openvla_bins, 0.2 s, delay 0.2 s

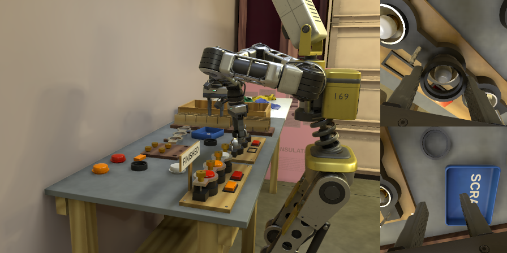R 117 -60 1571, -1 98 22, -95 -8 31, 44. L 204 22 1445, 13 96 25, -19 -22 96, 57. Base. Camera 417, 0 -97 -22

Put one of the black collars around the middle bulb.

128 128 128 128 128 128 103 128 131 129 128 130 127 124 128 128 128
